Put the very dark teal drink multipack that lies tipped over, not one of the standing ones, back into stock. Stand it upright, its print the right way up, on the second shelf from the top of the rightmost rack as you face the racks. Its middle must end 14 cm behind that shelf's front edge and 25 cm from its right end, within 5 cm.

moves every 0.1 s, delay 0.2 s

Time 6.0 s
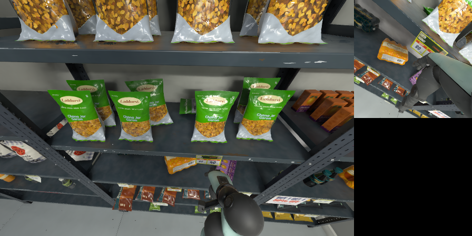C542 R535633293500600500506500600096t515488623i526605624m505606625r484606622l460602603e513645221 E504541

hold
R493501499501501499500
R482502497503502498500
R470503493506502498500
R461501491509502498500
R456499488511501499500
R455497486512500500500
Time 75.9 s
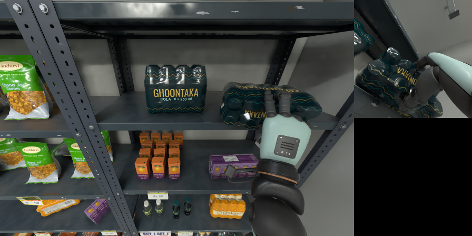C529 R560534322539496592499400496094t515489623i525599626m505596626r488543555l472540551e527635237 E500528

R505486509489501503500
R506481512485501505500
R507479514484501506500
R506480515483501506500
R506480516483501506500
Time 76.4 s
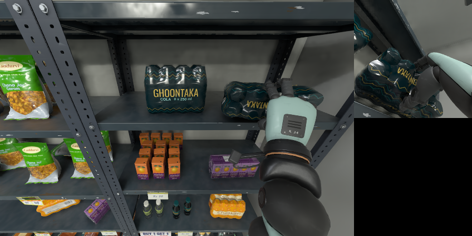C529 R562528326539515591506401514094t514489623i525599626m505596626r488543555l472540551e531626244 E500528

R507481517484500506500
R507483516485500506500
R507484515485501506500
R507486515486500505500
R507487515487500505500
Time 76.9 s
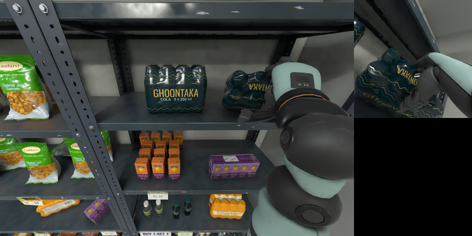C529 R565520334535545582518411542094t513490623i525599626m505597626r488543555l472540551e537602257 E500528

R508489514488500505500
R506490513489500504500
R505494508493500502500
hold
Rt504543501i499486503m500486500
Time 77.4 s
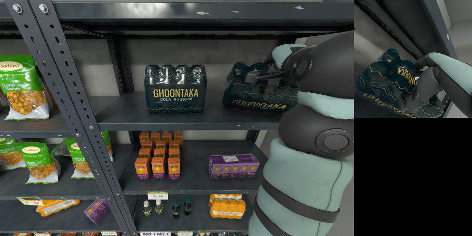C529 R567515342529565570525424560094t512490623i525600626m505597626r488543555l472540551e538581262 E500528

R501499499
R501498501499500500500t504539502i500488502m500489500
R504496506495500501500t503532503i500492502m500492500
R506493512491500503500t503527503i500494501m500494500
R508493516492500504500t503523503i500496501m500495500
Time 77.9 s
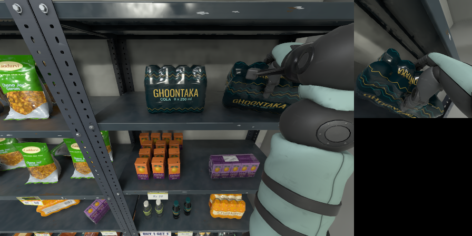C529 R568514342529567568526426562093t512490623i525599626m505598626r488543555l472540551e538578263 E500528

R509495518493500503500t503520503i500495501
R509497519494500502500t503520503i500496501m500497500
R510499520495500502500t503519503m500498500
R510502520497500501500i500497501m500499500
R509506520499500500500t502518503
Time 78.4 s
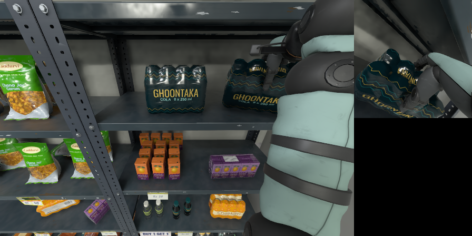C529 R571511351524579557530438573096t513489623i526602626m505598626r488543555l472540551e538561263 E500528

R508508518t501517503
R506508514t501516503
R504509509
hold
Rt502515503
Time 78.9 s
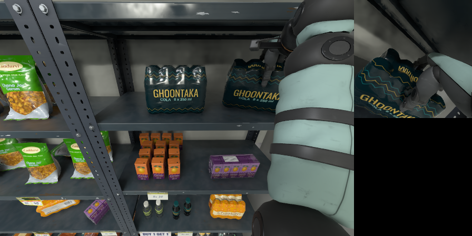C529 R574511358523582553531442575096t513489623i526606624m505601625r488543555l472540551e538550262 E500528

hold
Rt500499500i500501500m500500501
Rt499495499m500500501
Ri500499500m500499500
Rt499493497m500499499
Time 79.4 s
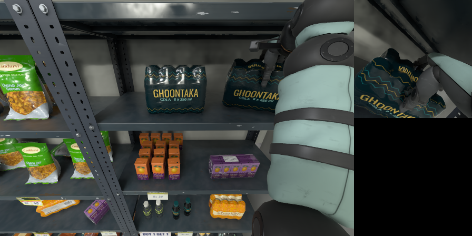C529 R575511359523581554531442575096t513488623i526607624m505601626r488543555l472540551e538550262 E500528

R500507501498500501500t499490495
Rt499489495m500499500
Rt499490494i500498501
Rt499492495
Rt500496497m500499500
